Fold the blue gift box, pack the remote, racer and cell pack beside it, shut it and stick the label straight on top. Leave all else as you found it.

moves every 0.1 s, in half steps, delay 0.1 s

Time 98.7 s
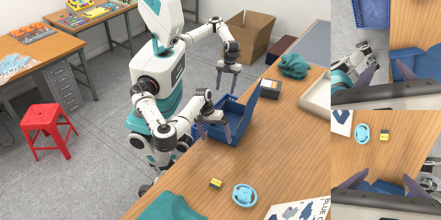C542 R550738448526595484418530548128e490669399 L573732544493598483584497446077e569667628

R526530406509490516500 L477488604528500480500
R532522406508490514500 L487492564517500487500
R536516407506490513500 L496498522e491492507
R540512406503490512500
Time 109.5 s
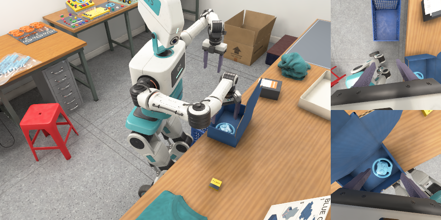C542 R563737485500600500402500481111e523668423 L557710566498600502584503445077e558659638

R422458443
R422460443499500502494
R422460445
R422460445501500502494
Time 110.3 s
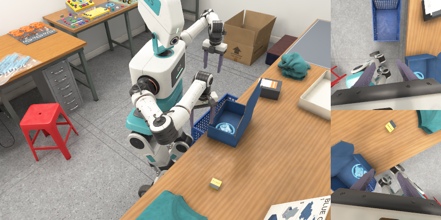C542 R531720462500600501402500481087e490661400 L557710566497600502584503445077e559659638

R430462449
R438468455501500504493
R456478469
R477488484
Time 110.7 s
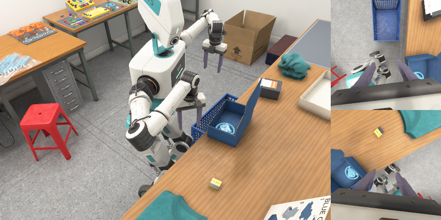C542 R514711451499600501402500481074e470662395 L557710566497600502584503445077e559659638

R492494494
hold
R499500498
hold
hold
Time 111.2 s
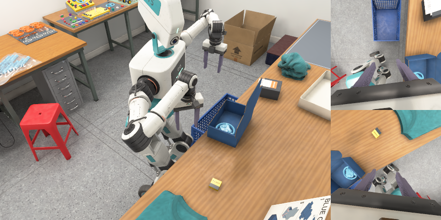C542 R513710449498600501402499481074e466663394 L557710566497600502584503445077e559659638

B494500495
B483500485
B471501474
L496498499 B460502464
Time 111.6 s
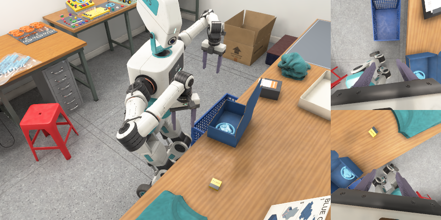C542 R506710450498600501401498484074e461663396 L554710565497600502582504443077e558659637

B451502455
R498500501 B444502449
B439503444
B436504442
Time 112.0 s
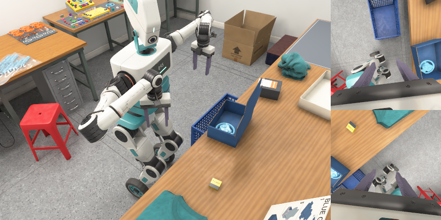C542 R474710455498600501400498498074e424663407 L538710562497600502573504432077e553659634

B436504441
B439503443
R500500500 B443503447
B449502454
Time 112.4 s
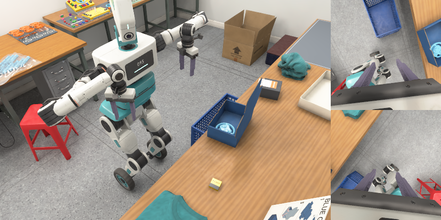C542 R435710469499600501401499515074e378663430 L517710563498600503560503420077e544659630

B458502461
B468501470
B479500480
R504500499 B490500491
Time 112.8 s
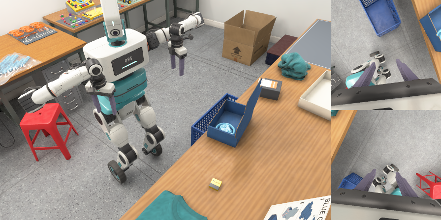C542 R413710481499600501404499526074e348663451 L505710565499600503551503414077e539659629

L502500499 B498500490
B501500476
B501500459
L498500499 B500500450
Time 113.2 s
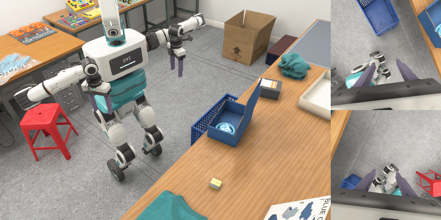C542 R407710482499600501405498532074e341663456 L504710561498600503546503411077e540659625

R498500501 B500500452
B499500464
B500500483
B507500490
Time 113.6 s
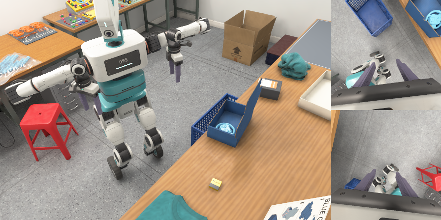C542 R395710483499600502410499543074e326663467 L501710550499600503534503406077e546659607

R502500499 B520500481
B534499464
B547498450
R499502496500502500500 B555497442
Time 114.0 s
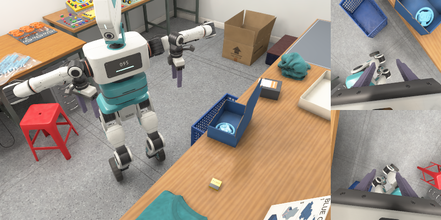C542 R394710476499600501414499550074e323663466 L505710534499600503527503404077e552659592

B558496438
L499500498 B556496440
R499500502 B550497446
B540499456
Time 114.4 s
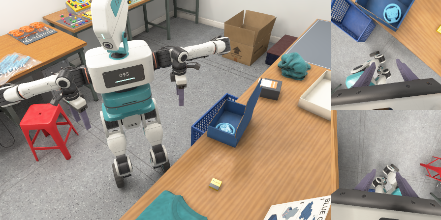C542 R387710458500600501425499566074e316663462 L507710495500600504509504400077e564659544

B527499470
B513500487
R501498502500498500500 L500498506 B506500503
B511500517
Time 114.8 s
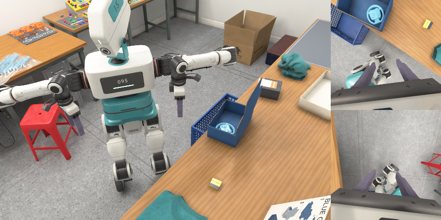C542 R384710452500600502430499571074e312663460 L506710479500600504501504400077e566659518

B523500529
B536501541
R503502495 B546502552
B553503561
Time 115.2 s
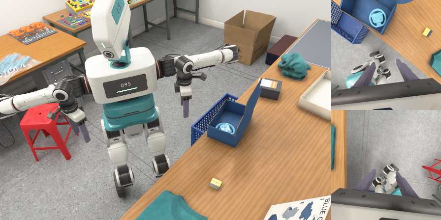C542 R393710440500600501424499565074e321663442 L512710477500600503509503400077e569659521

L502502501 B559504567
B563504572
B564504574
B564505574
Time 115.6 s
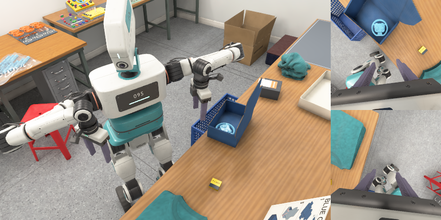C542 R424710406499600502411499546074e349663398 L532710470499600503532503405077e576659526

B562505572
B557504567
B551503560
B543502551
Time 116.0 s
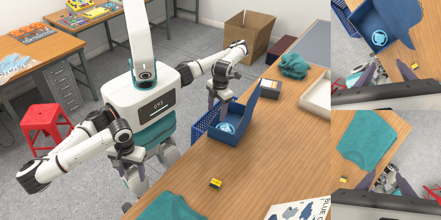C542 R460710383499600502403498526074e389663357 L551710468498600503551503414077e583659532

B534501541
B524501529
L498498501 B514500516
R496500501 L499498498
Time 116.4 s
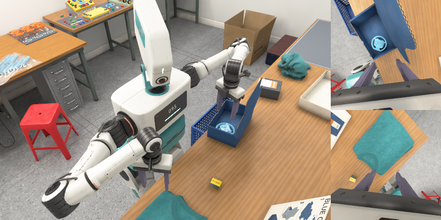C542 R479710374498600501401498515074e417663338 L560710469498600503560503420077e586659537

hold
L498500501
hold
hold
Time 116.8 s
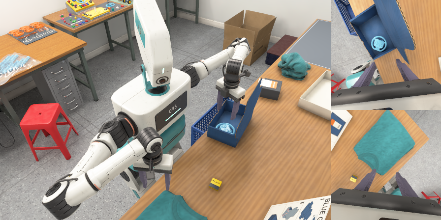C542 R480710374499600501401499514074e418663337 L561710469498600503561503421077e586659536

hold
hold
R520514461493492498500
R538528421488486495500
R545536407488484493500
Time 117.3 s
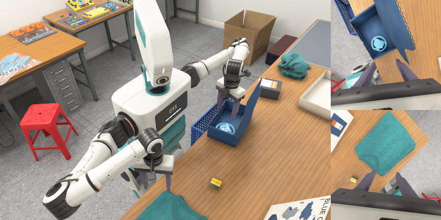C542 R482711370500600499401500512074e418664337 L561710469498600503561503421077e586659536

R546534406485484492500
R547532408483482492500
R549534407484482494500e503508497
R548534406484484494500
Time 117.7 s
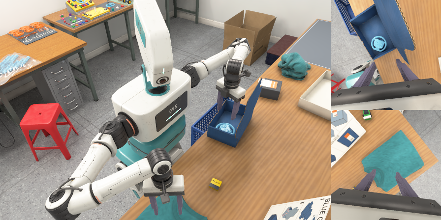C542 R492718350505599490400505499074e418669336 L561710469498600503561503421077e586659536

R548532406483484492500
R547534408485482492500
R547534408485482492500
R548532406483482492500
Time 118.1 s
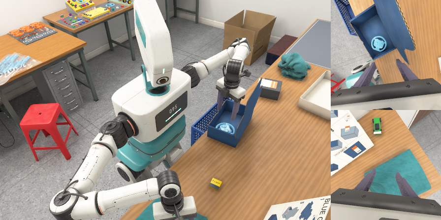C542 R502726330512597481401509486074e420671336 L561710469498600503561503421077e586659536

R548532406483482492500
R549532407483484492500
R549532407483484492500
R549532407485482492500e522510496
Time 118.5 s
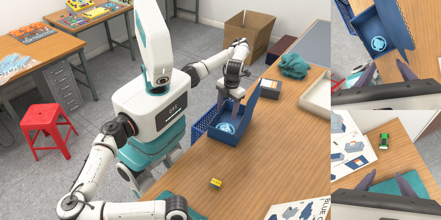C542 R513733310519594472405511472074e425674334 L561710469498600503561503421077e586659536

R549532407485482492500e528510494
R549532409483484492500e532512495
R549530409483484492500
R545528417485484492500
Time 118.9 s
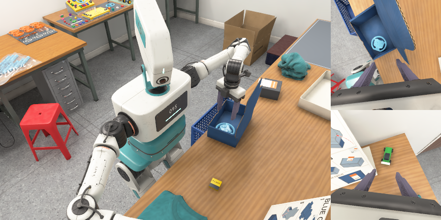C542 R523740290528590465410512459074e432677333 L561710469498600503561503421077e586659536

R540524427488486493500
R527516449490490494500
R515508473
R507502488497498497500
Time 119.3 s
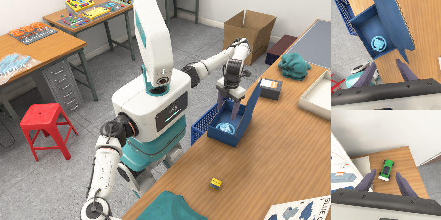C542 R531746275535585461415512449074e439680333 L561710469498600503561503421077e586659536

hold
hold
hold
hold
hold
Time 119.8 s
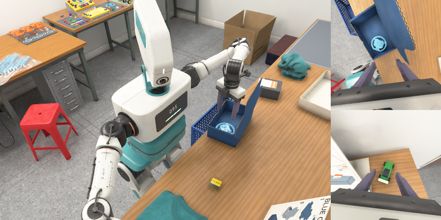C542 R532746273537584461416513448074e440681333 L561710469498600503561503421077e586659536

R500502500
hold
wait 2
R504532491501498502500
R509562481502496501500
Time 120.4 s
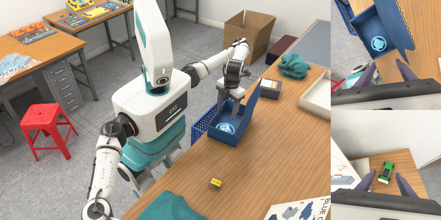C542 R532746273537584461416513448074e440681333 L561710469498600503561503421077e586659536

R513564480502498501500
R514546482
R513536486
R511532489
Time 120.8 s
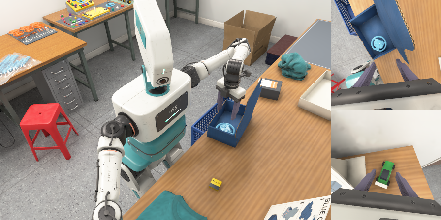C542 R534758269537585462416512447074e447686334 L561710469498600503561503421077e586659536

R509518493
R503504497500500500500
hold
R500500500500500500494
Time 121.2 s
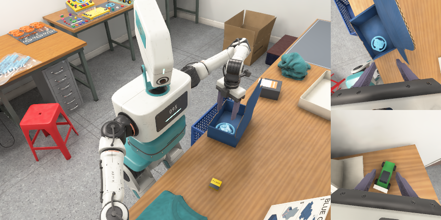C542 R536763268537585462416512447074e451689334 L561710469498600503561503421077e586659536

R500500500
hold
hold
hold
R500500500500500500494
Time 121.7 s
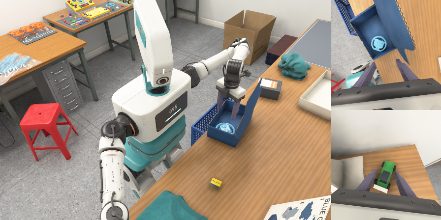C542 R536763268537585462416512447068e451689334 L561710469498600503561503421077e586659536

hold
R500500500500500500494
hold
R500500500500500500494
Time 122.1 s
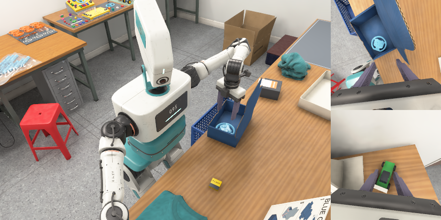C542 R536763268537585462416512447056e451689334 L561710469498600503561503421077e586659536

hold
R500500500500500500494
hold
R500500500500500500494
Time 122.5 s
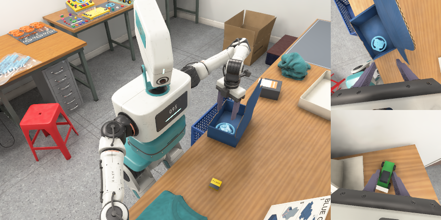C542 R536763268537585462416512447045e451689334 L561710469498600503561503421077e586659536

hold
R500500500500500500494
hold
R500500500500500500494
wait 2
R491466511
R480434524
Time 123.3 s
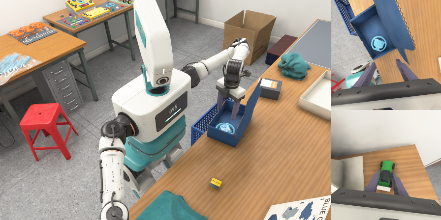C542 R536763268536585462416512447040e451689334 L561710469498600503561503421077e586659536

R470434548503498503500
R464456570508498508500
R459470584511500509500
R457476593511500509500
